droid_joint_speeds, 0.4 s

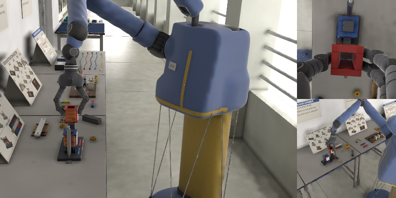R joints 128 27 -128 107 -50 22 -154, 783 -76 178, 12 17 -98, 81 -59 0, 52, tips 0 -37 176, 15 37 178, -15 37 178. Torso joints 627. Base. Camera 1590 1278 780, -65 -69 -33, -74 68 4

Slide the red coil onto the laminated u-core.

[-0.06, 0.01, -0.02, 0.01, 0.03, -0.06, -0.03, 0.76, 0.000, 0.000, 0.000, 0.000, 0.000, 0.000, 0.000, 0.000, 0.000, 0.000, 0.000, 0.000, 0.000]
